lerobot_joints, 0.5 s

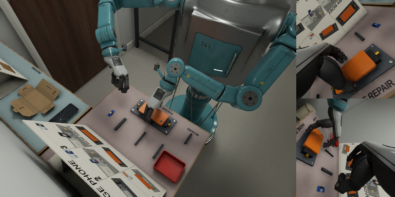R joints 42 78 -40 119 94 -33 -40, 490 -274 126, 42 11 -90, 42 85 30, 24, tips 16 19 107, 16 74 108, 6 44 74. L joints 64 -7 -75 89 17 -96 71, 464 -123 41, 1 0 -100, -99 13 -1, 73, tips 15 -3 125, 21 -91 125, 4 -91 125. Torso joints 287. Base. Camera 859 45 739, -52 -26 -81, -48 88 2
{"right_j1.pos": 42.0, "right_j2.pos": 78.3, "right_j3.pos": -40.2, "right_j4.pos": 118.8, "right_j5.pos": 93.8, "right_j6.pos": -33.2, "right_j7.pos": -39.8, "right_grip.pos": 25, "right_thumb_x.pos": 15.9, "right_thumb_y.pos": 19.4, "right_thumb_z.pos": 106.9, "right_index_x.pos": 16.4, "right_index_y.pos": 74.1, "right_index_z.pos": 107.6, "right_middle_x.pos": 6.2, "right_middle_y.pos": 43.6, "right_middle_z.pos": 74.5, "left_j1.pos": 63.8, "left_j2.pos": -7.2, "left_j3.pos": -74.7, "left_j4.pos": 89.0, "left_j5.pos": 17.0, "left_j6.pos": -96.0, "left_j7.pos": 71.0, "left_grip.pos": 76, "left_thumb_x.pos": 15.3, "left_thumb_y.pos": -2.9, "left_thumb_z.pos": 124.7, "left_index_x.pos": 21.1, "left_index_y.pos": -90.6, "left_index_z.pos": 125.1, "left_middle_x.pos": 4.2, "left_middle_y.pos": -91.3, "left_middle_z.pos": 125.3, "t1.pos": 286.9, "forward.pos": 0.0, "left.pos": 0.0, "turn_left.pos": 0.0}

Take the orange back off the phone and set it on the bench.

{"right_j1.pos": 42.0, "right_j2.pos": 78.4, "right_j3.pos": -40.2, "right_j4.pos": 118.8, "right_j5.pos": 93.8, "right_j6.pos": -33.2, "right_j7.pos": -39.8, "right_grip.pos": 26, "right_thumb_x.pos": 15.9, "right_thumb_y.pos": 19.2, "right_thumb_z.pos": 106.9, "right_index_x.pos": 16.2, "right_index_y.pos": 74.3, "right_index_z.pos": 107.6, "right_middle_x.pos": 6.1, "right_middle_y.pos": 42.8, "right_middle_z.pos": 74.5, "left_j1.pos": 64.5, "left_j2.pos": -7.0, "left_j3.pos": -76.1, "left_j4.pos": 88.0, "left_j5.pos": 18.5, "left_j6.pos": -94.8, "left_j7.pos": 72.1, "left_grip.pos": 76, "left_thumb_x.pos": 15.4, "left_thumb_y.pos": -2.7, "left_thumb_z.pos": 124.3, "left_index_x.pos": 21.1, "left_index_y.pos": -88.6, "left_index_z.pos": 125.1, "left_middle_x.pos": 4.1, "left_middle_y.pos": -90.6, "left_middle_z.pos": 125.3, "t1.pos": 286.7, "forward.pos": -0.1, "left.pos": -0.1, "turn_left.pos": 0.0}
